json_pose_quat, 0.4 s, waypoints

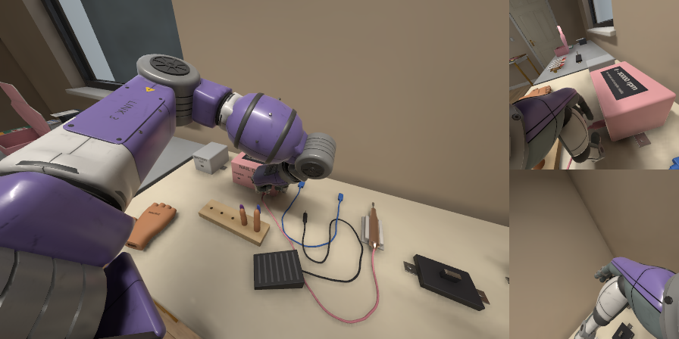R 433 -162 410, 53 73 -43, 81 -59 0, 96, tips 15 -12 123, 21 106 124, 4 106 125, -13 107 122. L 496 287 52, 28 11 -95, 37 -93 1, 15, tips 17 -26 106, 17 -68 108, 7 -43 74, -10 -40 66. Base. Head 43 36. Camera 182 60 404, 59 55 -58, 68 -73 0
{"right": {"position": [0.433, -0.162, 0.410], "rotation": [0.241, -0.755, -0.383, -0.475], "gripper": 0.096, "thumb": [0.015, -0.012, 0.123], "index": [0.021, 0.106, 0.124], "middle": [0.004, 0.106, 0.125], "ring": [-0.013, 0.107, 0.122]}, "left": {"position": [0.496, 0.287, 0.052], "rotation": [0.026, -0.970, -0.187, -0.152], "gripper": 0.015, "thumb": [0.017, -0.026, 0.106], "index": [0.017, -0.068, 0.108], "middle": [0.007, -0.043, 0.074], "ring": [-0.010, -0.040, 0.066]}, "base": [0.000, 0.000, 0.000], "head": [0.748, 0.625]}

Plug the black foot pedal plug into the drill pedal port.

{"right": {"position": [0.434, -0.163, 0.410]}, "left": {"position": [0.493, 0.203, 0.055], "rotation": [0.053, -0.946, -0.210, -0.239], "thumb": [0.017, -0.025, 0.107], "ring": [-0.010, -0.041, 0.065]}}
